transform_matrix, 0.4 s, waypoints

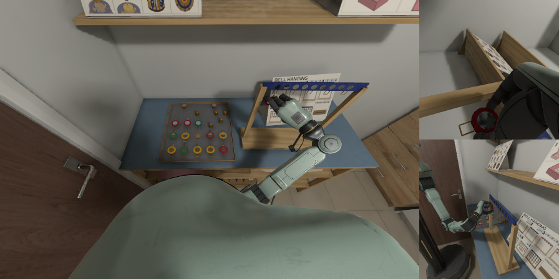R 455 -438 1118, 96 -8 -25, 24 68 69, 27, tips 20 24 148, 19 86 150, 8 54 76, -14 51 67. Base. Camera 96 -23 1550, 51 -18 -84, -33 -94 0
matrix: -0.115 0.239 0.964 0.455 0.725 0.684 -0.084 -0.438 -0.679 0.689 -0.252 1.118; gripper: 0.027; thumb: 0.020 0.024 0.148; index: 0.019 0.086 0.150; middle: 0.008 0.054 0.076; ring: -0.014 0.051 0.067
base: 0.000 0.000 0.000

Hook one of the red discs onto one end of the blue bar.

matrix: -0.113 0.248 0.962 0.455 0.726 0.682 -0.090 -0.438 -0.679 0.688 -0.257 1.118; gripper: 0.032; thumb: 0.019 0.020 0.148; index: 0.019 0.090 0.150
base: 0.000 0.000 -0.001
